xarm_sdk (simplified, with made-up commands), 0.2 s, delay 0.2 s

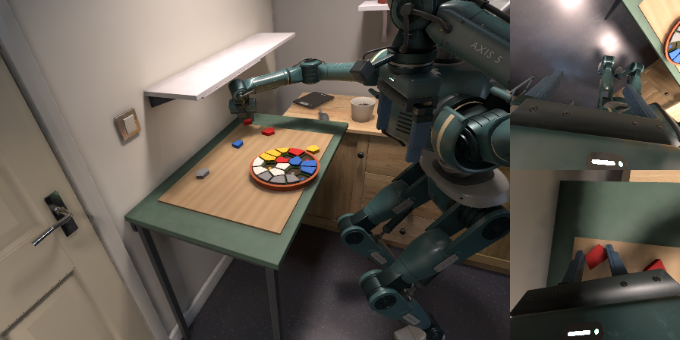R 549 -499 56, -10 -54 -84, -98 19 0, 40. L 284 306 347, 0 0 -100, 0 -100 0, 110. Base. Camera 539 776 626, 0 -83 -55, -99 6 -10
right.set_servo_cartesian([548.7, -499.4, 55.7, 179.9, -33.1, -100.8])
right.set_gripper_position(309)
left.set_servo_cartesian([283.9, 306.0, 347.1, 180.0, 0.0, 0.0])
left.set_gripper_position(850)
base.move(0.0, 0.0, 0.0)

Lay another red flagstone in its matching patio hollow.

right.set_servo_cartesian([519.8, -425.8, 76.7, 180.1, -33.3, -73.6])
right.set_gripper_position(264)
left.set_servo_cartesian([283.7, 306.2, 347.3, 180.0, 0.0, 0.0])
base.move(0.1, 0.3, 0.0)
